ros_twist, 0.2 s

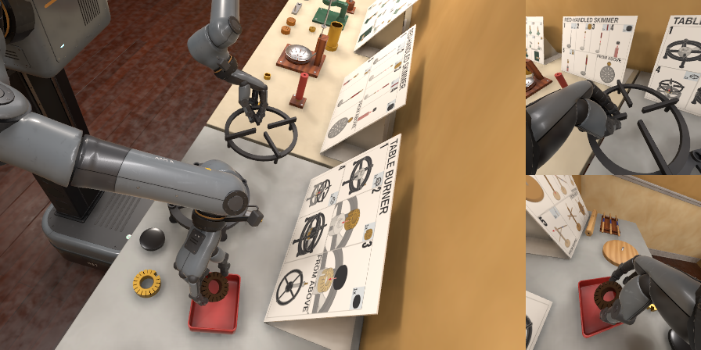R 596 -418 869, 32 -10 -94, -44 -90 -6, 34, tips 16 11 124, 26 78 125, 6 45 63, -14 42 56. L 563 35 917, 30 -44 -85, -76 -64 6, 0, tips 17 -38 123, 24 -55 125, 6 -54 125, -14 -43 55. Camera 675 -657 1571, -5 61 -79, 96 24 12

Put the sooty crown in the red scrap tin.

right_twist: {linear: {x: 0.028, y: -0.073, z: -0.041}, angular: {x: 0.02, y: 0.16, z: -0.14}}
right_gripper: {position: 0.018}
right_thumb: {thumb_x: 0.000, thumb_y: 0.000, thumb_z: 0.000}
right_index: {index_x: 0.000, index_y: 0.000, index_z: 0.000}
right_middle: {middle_x: 0.000, middle_y: 0.000, middle_z: 0.000}
right_ring: {ring_x: 0.000, ring_y: 0.000, ring_z: 0.000}
left_twist: {linear: {x: 0.000, y: 0.000, z: 0.000}, angular: {x: 0.00, y: 0.00, z: 0.00}}
left_gripper: {position: 0.000}
left_thumb: {thumb_x: 0.000, thumb_y: 0.000, thumb_z: 0.000}
left_index: {index_x: 0.000, index_y: 0.000, index_z: 0.000}
left_middle: {middle_x: 0.000, middle_y: 0.000, middle_z: 0.000}
left_ring: {ring_x: 0.000, ring_y: 0.000, ring_z: 0.000}
